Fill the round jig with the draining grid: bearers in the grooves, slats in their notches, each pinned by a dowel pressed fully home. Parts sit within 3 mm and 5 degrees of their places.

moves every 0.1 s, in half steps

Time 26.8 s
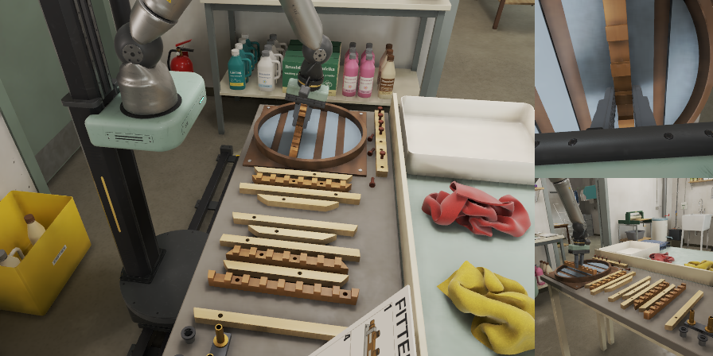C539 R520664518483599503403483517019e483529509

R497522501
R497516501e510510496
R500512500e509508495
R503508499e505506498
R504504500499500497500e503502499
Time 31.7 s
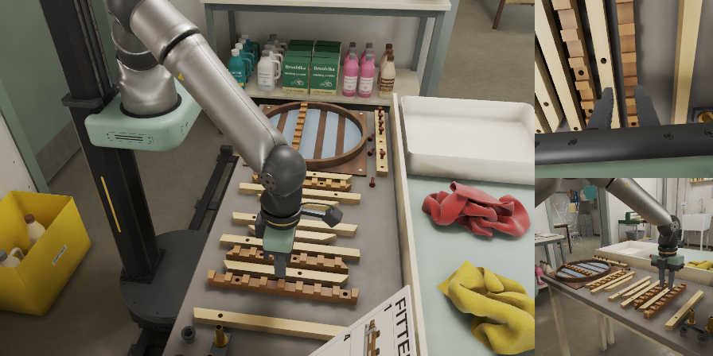C539 R504660382500600500482500402025e447551433

R500538480
R502524496
hold
hold
hold
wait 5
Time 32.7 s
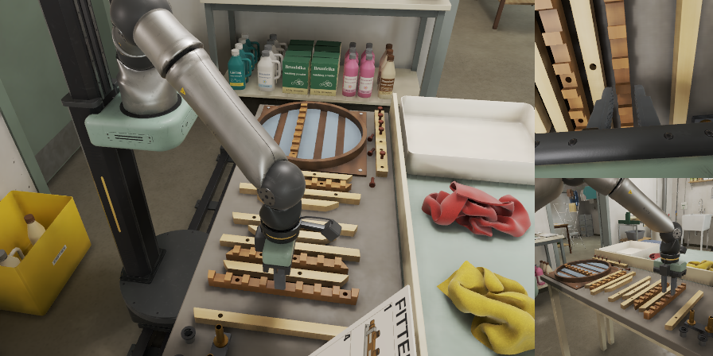C539 R504665381500600500482500402025e448555431

R499510502500498500500
R499520502
R499526502
R500526500
R500520500
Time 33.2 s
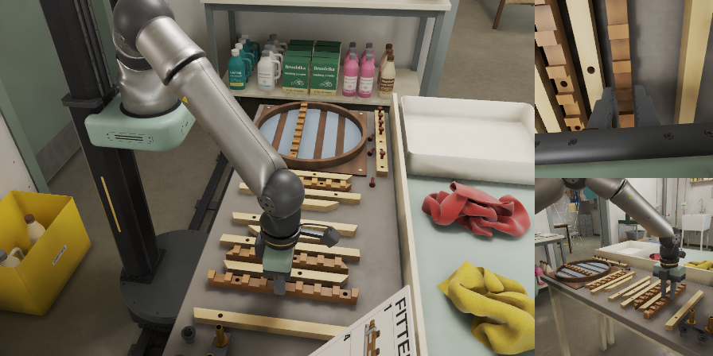C539 R503670381500600500483500401025e449558430

R500512500
hold
R500502500500500500475
hold
hold
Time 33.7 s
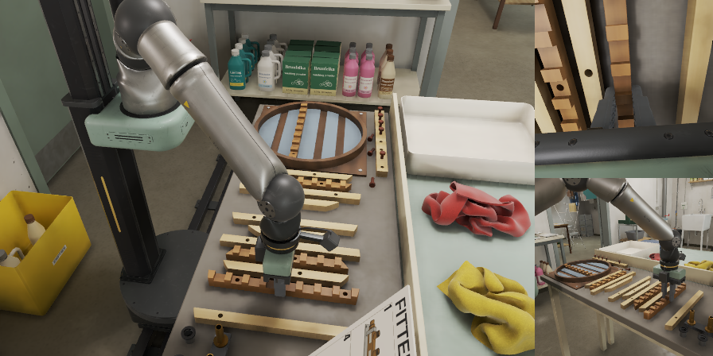C539 R503671381500600500483500401019e449559430

hold
R500498500
R500482500
R501462503e489480506
R505438515e487462516
R507426531e488444528
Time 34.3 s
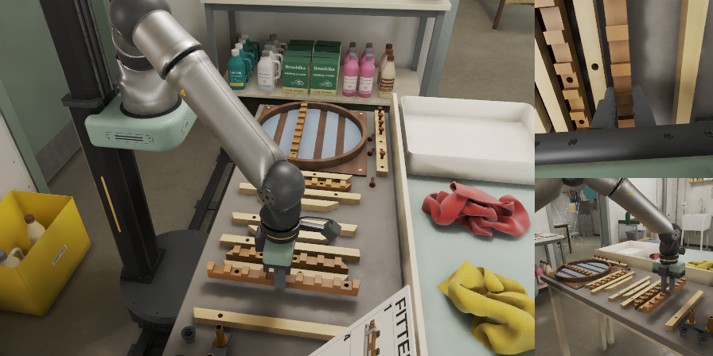C539 R504663382500600500483500401019e447554432

R515438567500488500500e494438536
R522462594498476499500e498440542
R525480606496470498500e504446543
R526490610496466498500
R524498610499462497500
